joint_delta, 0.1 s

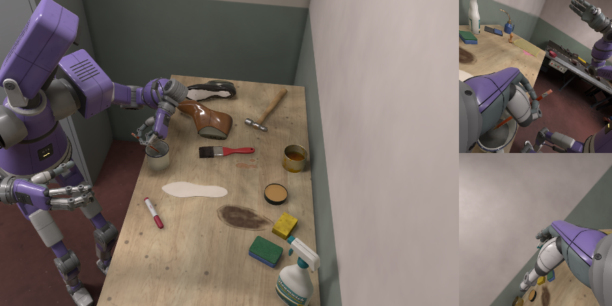R joints 65 49 -13 137 -123 51 -74, 455 -78 410, 22 97 -8, 97 -20 15, 96, tips 15 -12 123, 21 106 124, 4 106 125, -13 107 122. L joints -1 41 48 131 117 -97 22, 239 243 160, -42 -73 -54, -90 42 13, 0, tips 18 -36 106, 19 -53 108, 6 -44 65, -11 -42 58. Torso joints 457. Camera 1106 -321 1146, -44 54 -72, 75 66 5

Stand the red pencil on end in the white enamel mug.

R499500500500500499500500t500500500 L479480479476470502444500t501497498i501503499m500500500r500500500
